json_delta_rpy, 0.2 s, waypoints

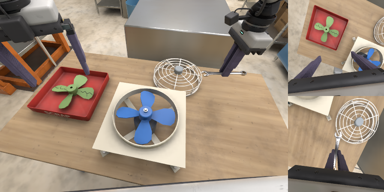R 504 -342 140, -2 1 -100, 100 -7 -2, 12. L 421 206 237, 1 0 -100, 26 -97 0, 128. Base. Head -4 53. Camera 144 -5 491, 60 -4 -80, -7 -100 0

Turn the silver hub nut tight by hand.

{"right": {"position": {"x": 21.2, "y": -39.6, "z": -19.5}, "rotation": {"roll": -0.2, "pitch": -0.6, "yaw": -3.0}, "grip": 0.00}, "left": {"position": {"x": 0.0, "y": 0.1, "z": -0.1}}, "base": {"forward": -0.1, "left": 0.0, "turn_left": 0.0}, "head": {"pan": 0.1, "tilt": 0.0}}
